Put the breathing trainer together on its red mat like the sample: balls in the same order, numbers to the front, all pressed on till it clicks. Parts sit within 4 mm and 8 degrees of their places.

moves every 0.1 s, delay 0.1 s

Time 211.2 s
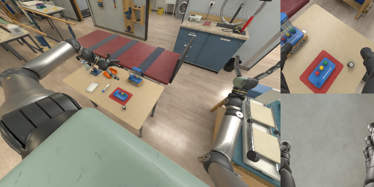C554 R650568347525423559436533569126t500425645i523574647m500574647r477574647e583619241 L461617386577564505507500400118t500569645i523397629m500433646r477398629e386564309 E532553

B491520501
B496509500
B499503499
B499504498
B498510498
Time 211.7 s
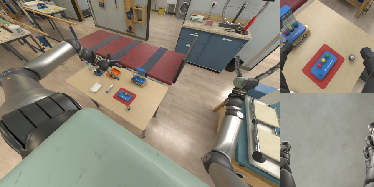C554 R650569347525423559436533570126t500425645i523574647m500574647r477574647e581619241 L460617386576564505507500400118t500569645i523397629m500433646r477398629e384564310 E532553

B496515496
B495520495
B494525494
B493529493
B492532491
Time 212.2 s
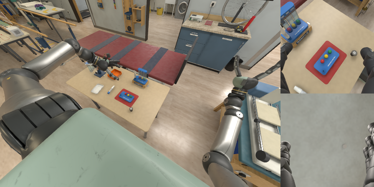C554 R649568347525423559436533569126t500425645i523574647m500574647r477574647e581619241 L460617386577564505507500400118t500569645i523397629m500433646r477398629e384564310 E532553

B491536490
B490539489
B490543489
B489546488
B488550487
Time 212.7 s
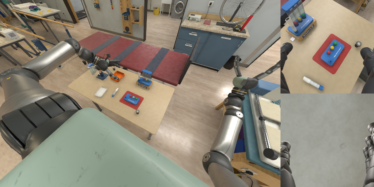C554 R649569347525423559436533569126t500425645i523574647m500574647r477574647e581619241 L460617386577564505507500400118t500569645i523397629m500433646r477398629e384564310 E532553

B487553486
B487554486
B486558484
B486560484
B485562484
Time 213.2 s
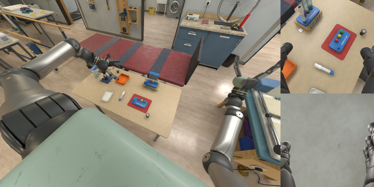C554 R649569347525423559436533569126t500425645i523574647m500574647r477574647e581619241 L459617386576564505507500400118t500569645i523397629m500433646r477398629e384564310 E532553

B485563483
B485564482
B484565483
B484566483
B484566482
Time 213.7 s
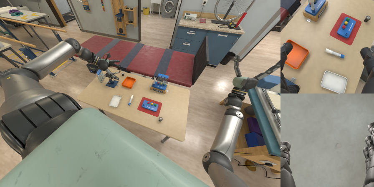C554 R649569347525423559436533569126t500425645i523574647m500574647r477574647e581619241 L460617386577564505507500400118t500569645i523397629m500433646r477398629e384564310 E532553

B484566482
B484565483
B485565483
B485564483
B485562483
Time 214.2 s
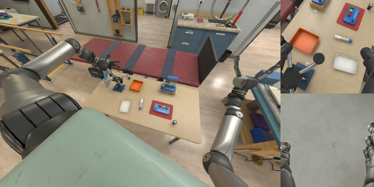C554 R649569347525423559436533569126t500425645i523574647m500574647r477574647e581619241 L460617386577564505507500400118t500569645i523397629m500433646r477398629e384564310 E532553

B486560484
B486559485
B487556485
B487553486
B487552486
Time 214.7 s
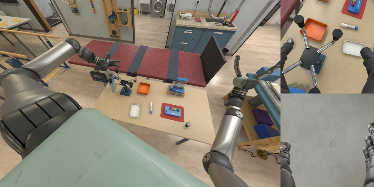C554 R649569347525423559436533569126t500425645i523574647m500574647r477574647e581619241 L460617386577564505507500400118t500569645i523397629m500433646r477398629e384564309 E532553

B488547487
B489544488
B490541489
B491539490
B492535491
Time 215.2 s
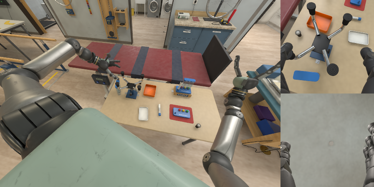C554 R649569347525423559436533569126t500425645i523574647m500574647r477574647e582619241 L460617386577564505507500400118t500569645i523397629m500433646r477398629e385564310 E532553

B492530492
B493525493
B495521494
B496517495
B497513497
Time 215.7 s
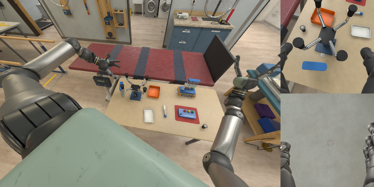C554 R649569347525423559436533569126t500425645i523574647m500574647r477574647e582619241 L460617386577564505507500400118t500569645i523397629m500433646r477398629e385564309 E532553

B498509498
hold
hold
hold
hold
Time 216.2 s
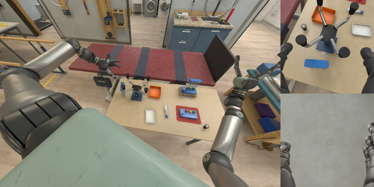C554 R649569347525423559436533569126t500425645i523574647m500574647r477574647e581619241 L460617386577564505507500400118t500569645i523397629m500433646r477398629e384564309 E532553

hold
hold
hold
hold
hold
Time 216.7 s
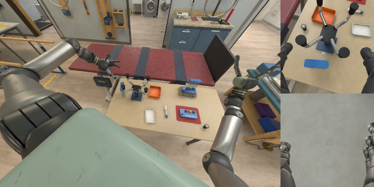C554 R649569347525423559436533569126t500425645i523574647m500574647r477574647e581619241 L460617386577564505507500400118t500569645i523397629m500433646r477398629e384564309 E532553

L495511502500500501500
L489523506500501503500
L485526508500501503500e506486512
L486523507500500502500e508502510
L488522506501500503500e510515509
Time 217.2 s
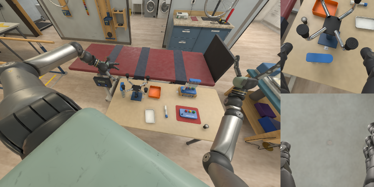C554 R649569347525423559436533569126t500425645i523574647m500574647r477574647e581619241 L454628390574567504506500400118t500569645i523397629m500433646r477398629e386560314 E532553

L490527505500500503500
L493538505500500503500
L497545505500501503500
L503546502
L509541501
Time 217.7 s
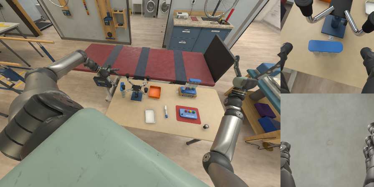C554 R649569347525423559436533569126t500425645i523574647m500574647r477574647e581619241 L452650394571570503504500400118t500569645i523397629m500433646r477398629e396574320 E532553

L510534498
L508524497
L504511497
hold
hold
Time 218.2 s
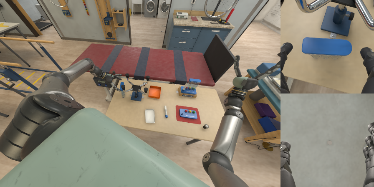C554 R649569347525423559436533569126t500425645i523574647m500574647r477574647e581619241 L455661394571570503504500400118t500569645i523397629m500433646r477398629e402580322 E532553

L505503499500500501500
L510509499
L508512499
L504512498t500498500m500502500
L501508498t500496501m500506502
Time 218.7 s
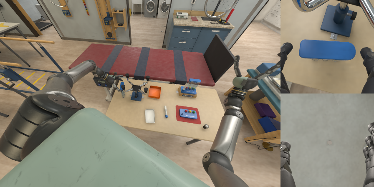C554 R649569347525423559436533569126t500425645i523574647m500574647r477574647e581619241 L458666395571571503504500400118t500568645i523397629m500433646r477398629e405583323 E532553

L500504498t500483503i500504503m500526504r500504503
Lt500498500i500500501m500502500r500499500
R500499498 Lt500489502i500502502m500517502r500502502
Lt500476501i500503503m500536497r500503503
Lt500459497i500506505m500560487r500506505
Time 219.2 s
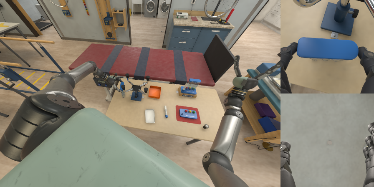C554 R649569347525423559436533569126t500425645i523574647m500574647r477574647e581619241 L458668395571571503504500400097t500560647i523399631m500446649r477399631e406584324 E532553

Lt500460497i500506505m500557487r500506505
Lt500458495i500506505m500558484r500506505
Li500507505m500559484r500506505
Li500507505r500507505
Lt500460495i500506504
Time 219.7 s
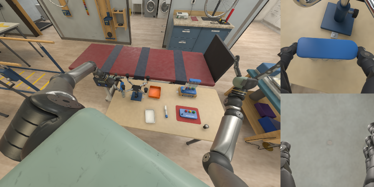C554 R649569347525423559436533569126t500425645i523574647m500574647r477574647e581619241 L458668395571571503504500400095t500558646i523409638m500446648r477408638e406584324 E532553

L500496497i500506504
L494487495t500460496i500505503r500503502
L486477492r500504502
L478476484e471479484
L474480477i500502501e467474479
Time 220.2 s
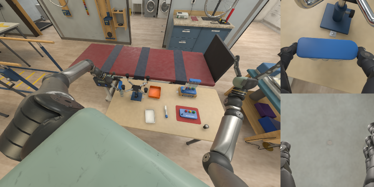C554 R649569347525423559436533569126t500425645i523574647m500574647r477574647e581619240 L452660392570571503505500400095t500558646i523415642m500446648r477415642e397578319 E532553

L478485475500499500500i500502501r500503502e471477479
L490491479r500504502e481484483
L497495481500499499500e486487487
L499496482i500502501r500501501e488488488
L498496481r500502500e489489487
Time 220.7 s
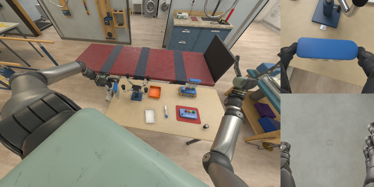C554 R649569347525423559436533569126t500425645i523574647m500574647r477574647e581619241 L445656381571571504506500400095t500558646i523417643m500446648r477419644e385567310 E532553

L498496481500499500500e490496486
L498496478r500500499e490507480
L497495472500499500500i500501500r500502501
L497494467500498499500
L498493465501498500500
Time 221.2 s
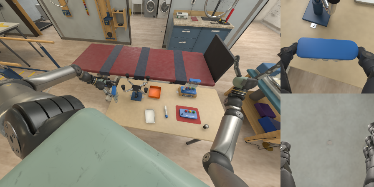C554 R649569347525423559436533569126t500425645i523574647m500574647r477574647e581619241 L444655368571571506509500400095t500558646i523419644m500446648r477421645e378571295 E532553

L498494462501498500500i500503501
L499495460500499500500e494519458
L501497464e499521464
L502498472e503521471
L501498484
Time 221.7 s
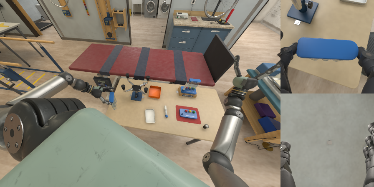C554 R649569348525423559436533569126t500425645i523574647m500574647r477574647e581619241 L444653350570571508511500401095t500558646i523422645m500446648r477422645e376582274 E532553

hold
hold
hold
hold
hold
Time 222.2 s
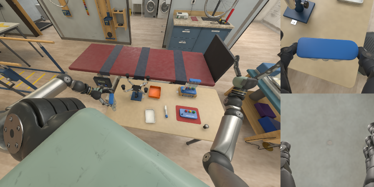C554 R649569348525423559436533569126t500425645i523574647m500574647r477574647e581619241 L444653349570571507511500401095t500558646i523422645m500446648r477422645e376582273 E532553

B500497501
B501489504
B501479509
L503498497 B502468514
B503459517
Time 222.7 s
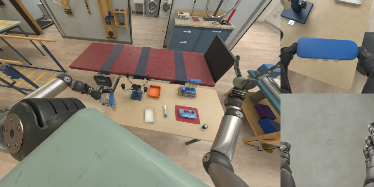C554 R650568347525423559436533569126t500425645i523574647m500574647r477574647e583619240 L445654348571570507511500401095t500558646i523422645m500446648r477422645e378582272 E532553

B504451520
B504445523
B504439526
B505436527
B505434528
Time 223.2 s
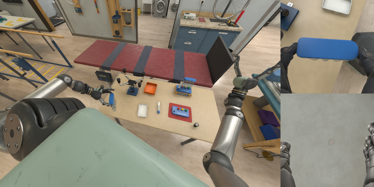C554 R649569347525423559436533569126t500425645i523574647m500574647r477574647e582619241 L444653349570571507511500401095t500558646i523422645m500446648r477422645e377583273 E532553

B505435528
B505437527
B505440525
B504443524
B503451521
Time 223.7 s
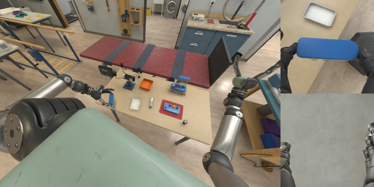C554 R649569348525423559436533569126t500425645i523574647m500574647r477574647e581619242 L443653349570571507511500401095t500558646i523422645m500446648r477422645e375583274 E532553

B503458518
B502467514
B501476510
B501487505
hold
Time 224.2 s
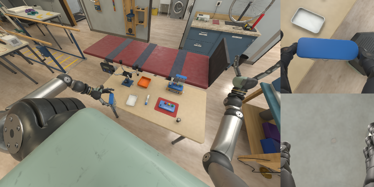C554 R649569348525423559436533569126t500425645i523574647m500574647r477574647e580619242 L443653349570571508511500401095t500558646i523422645m500446648r477422645e375583274 E532553

hold
hold
hold
hold
hold
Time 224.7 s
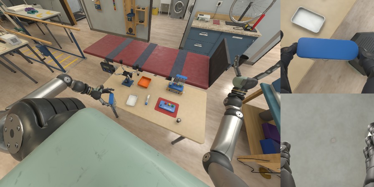C554 R649569348525423559436533569126t500425645i523574647m500574647r477574647e582619241 L444653349570571507511500401095t500558646i523422645m500446648r477422645e376582273 E532553

hold
hold
hold
hold
L515498499500496500500
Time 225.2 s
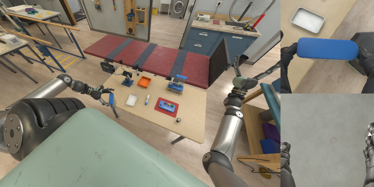C554 R649569348525423559436533569126t500425645i523574647m500574647r477574647e581619241 L444653349570571507511500401095t500558646i523422645m500446648r477422645e376582273 E532553

L531497500500492500500
L544496501501488500500
L553495501501486500500
L558494501501486500500
L561493502501486500500
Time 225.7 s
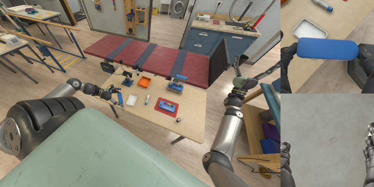C554 R649569348525423559436533569126t500425645i523574647m500574647r477574647e581619241 L468652350567571522532500405095t500558646i523422645m500446648r477422645e382594270 E532553

L560493502500486500500
L560493502500487499500
L559493502501487499500
L559494501501487500500
L560495502501487500500
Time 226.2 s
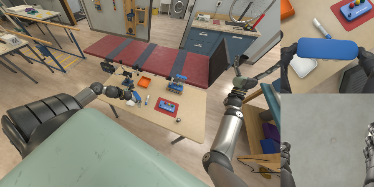C554 R649569348525423559436533569126t500425645i523574647m500574647r477574647e581619241 L502649352559571538555500416095t500558646i523422645m500446648r477422645e397610281 E532553

L561495503500487500500
L561496502500488500500
L560497502501488499500
L561499501500487499500e550515518
L559501501499487500500e542499540
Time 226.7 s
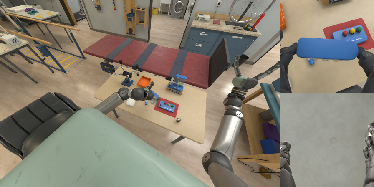C554 R649569348525423559436533570126t500425645i523574647m500574647r477574647e580619241 L536647354549571551573499432095t500558646i523422645m500446648r477422645e427626289 E532553

L556504502500487500500
L552507503500487500500
L548509502500488500500
L545509500501489500500
L536510500501491500500
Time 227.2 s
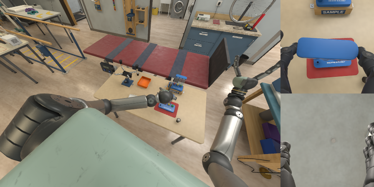C554 R648569347525423559436533569126t500425645i523574647m500574647r477574647e580619241 L564651356535571562587500451095t500558646i523422645m500446648r477422645e453618313 E532553

L526512499500493500500
L514509498
L505503499500499500500
hold
hold
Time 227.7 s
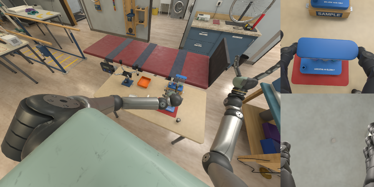C554 R648569347525423559436533569126t500425645i523574647m500574647r477574647e580619241 L572655357530571564590501457095t500558646i523422645m500446648r477422645e464616315 E532553

hold
hold
L499499499
L498499500
hold
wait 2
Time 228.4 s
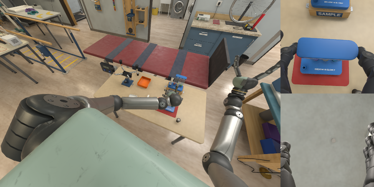C554 R648569347525423559436533569126t500425645i523574647m500574647r477574647e580619241 L572655357530571564590500457095t500558646i523422645m500446648r477422645e463616315 E532553

L499510499
L499520499
L499520499
L499514499e502502498
L499508498e501501499
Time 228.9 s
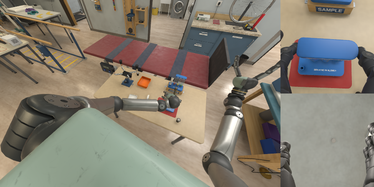C554 R648569347525423559436533569126t500425645i523574647m500574647r477574647e580619241 L572663357530571564590500457095t500558646i523422645m500446648r477422645e463617314 E532553

L499502499e501500499
L499502500499500500500e502501498
hold
hold
L499505499t500456495m500562482
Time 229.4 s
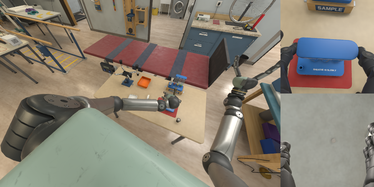C554 R649569348525423559436533569126t500425645i523574647m500574647r477574647e580619241 L572663357531571564590500457095t500558646i523422645m500446648r477422645e463617314 E532553

L499507499t500454494m500565480
L499510499500500501500
L499512499
L499514500
L498517500
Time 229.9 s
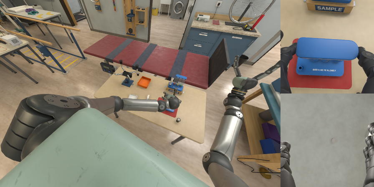C553 R649569348525423559436533570126t500425645i523574647m500574647r477574647e581619242 L572664357531570564590499457095t500557646i523422645m500445647r477422645e464617315 E532553

L498519500
L498521501
L498521501
hold
L497521501
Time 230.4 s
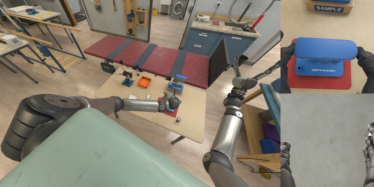C553 R649569348525423559436533570126t500425645i523574647m500574647r477574647e582619243 L573664358532569565590499457095t500556645i523422645m500443647r477422645e465617315 E532553

hold
L497520501
L497514501
L497507501
L497501501
L497496501
L498495500
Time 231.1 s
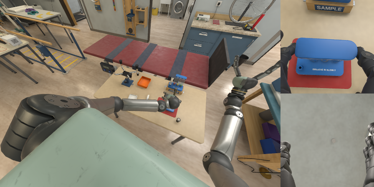C554 R649569348525423559436533569126t500425645i523574647m500574647r477574647e580619241 L572663357531571563590500457094t500556646i523422645m500444647r477422645e463617313 E532553

L498496499
hold
hold
hold
hold
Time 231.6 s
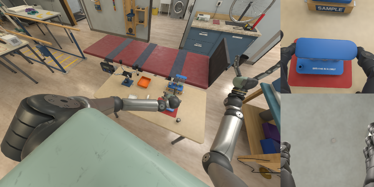C554 R648569347525423559436533569126t500425645i523574647m500574647r477574647e580619241 L571662357530571564590500457095t500556646i523422645m500444647r477422645e463617314 E532553

hold
L501501498
L502503497t500466498m500553491
L501502497t500488501m500519501
Lt500501500m500500501
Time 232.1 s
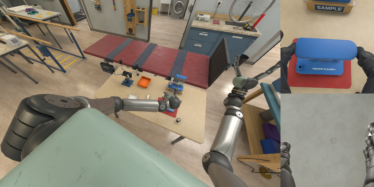C554 R648569347525423559436533569126t500425645i523574647m500574647r477574647e580619241 L572663356530571564590500457095t500557646i523422645m500444647r477422645e464617313 E532553

Lm500499500
Lt500501500
L500500499t500501500m500501500
Lt500503500m500499500
Lt500504501m500498501
L499497499t500505500i500475484m500499500r500475484
